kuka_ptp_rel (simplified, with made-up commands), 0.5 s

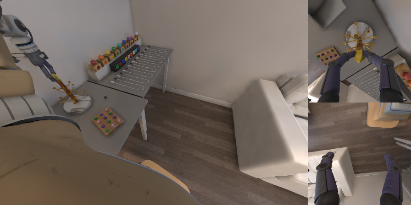R joints -22 139 31 113 -68 39 55, 339 -374 302, 0 0 -100, 0 100 0, 126, tips 0 -74 146, 0 74 147. L joints 150 49 111 63 29 59 12, 192 754 237, -1 0 -100, 46 89 0, 17, tips 0 17 145, 0 -16 145. Torso joints 481. Base. Head 32 50. Camera 85 44 586, 54 34 -77, 53 -85 0

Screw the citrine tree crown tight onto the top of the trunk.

R: PTP_REL {A1 0.17, A2 -0.20, A3 -0.10, A4 0.14, A5 -0.06, A6 -0.06, A7 -0.09}
L: PTP_REL {A1 -6.09, A2 2.63, A3 -6.82, A4 -7.87, A5 23.10, A6 -2.75, A7 -38.17}
L: GRIP(2.0)
